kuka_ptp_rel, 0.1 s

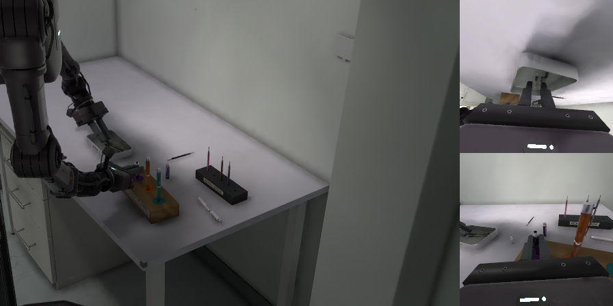R joints 1 3 -80 54 39 19 -156, 324 163 75, 72 66 -21, 68 -74 0, 9. L joints -27 64 -34 64 -9 42 -157, 237 458 33, 45 -53 -72, 76 65 0, 17. Torso joints 899. Base. Camera 204 -1386 998, 22 85 -48, 97 -22 6

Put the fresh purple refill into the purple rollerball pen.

R: GRIP(0.0)
L: PTP_REL {A1 -2.83, A2 1.52, A3 2.08, A4 2.27, A5 0.77, A6 -0.41, A7 2.60}
